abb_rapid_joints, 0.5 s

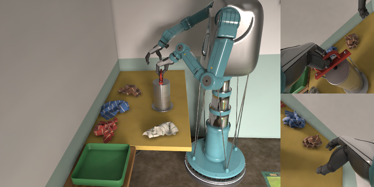R joints 57 35 -79 106 25 -76 74, 475 -124 224, 0 0 -100, 100 1 0, 78, tips 15 0 124, 24 93 125, 6 93 125. L joints 10 21 -43 127 -14 -88 52, 390 118 232, 16 -2 -99, -98 -12 -16, 0, tips 15 -52 120, 23 -50 123, 5 -40 119. Torso joints 468. Base. Camera 175 1464 865, 23 -84 -48, -97 -22 -8
T_ROB_R: MoveAbsJ [56.6,35.0,-79.1,106.4,24.6,-75.9,73.7], vmax, fine, tool0;
T_ROB_R: g_MoveTo 78.0;
T_ROB_R: Set_thumb [14.8,0.3,124.1];
T_ROB_R: Set_index [23.9,93.3,125.4];
T_ROB_R: Set_middle [6.1,93.4,124.8];
T_ROB_L: MoveAbsJ [9.8,20.7,-42.8,127.1,-14.5,-88.2,52.4], vmax, fine, tool0;
T_ROB_L: g_MoveTo 0.0;
T_ROB_L: Set_thumb [14.7,-52.3,119.6];
T_ROB_L: Set_index [23.2,-50.2,123.2];
T_ROB_L: Set_middle [5.0,-40.1,118.5];
Set_torso [467.9];
Set_base [0.0,0.0,0.0];

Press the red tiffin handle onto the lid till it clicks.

T_ROB_R: MoveAbsJ [56.8,35.0,-79.0,106.2,24.9,-75.9,73.5], vmax, fine, tool0;
T_ROB_R: g_MoveTo 78.6;
T_ROB_R: Set_thumb [14.9,0.0,124.1];
T_ROB_R: Set_index [23.8,93.8,125.4];
T_ROB_R: Set_middle [6.1,93.7,124.8];
T_ROB_L: MoveAbsJ [10.0,20.2,-42.9,126.2,-13.5,-89.1,51.7], vmax, fine, tool0;
T_ROB_L: Set_thumb [15.9,-52.9,119.9];
T_ROB_L: Set_index [22.3,-49.2,123.5];
T_ROB_L: Set_middle [6.0,-45.2,122.9];
Set_base [0.0,-0.1,0.0];
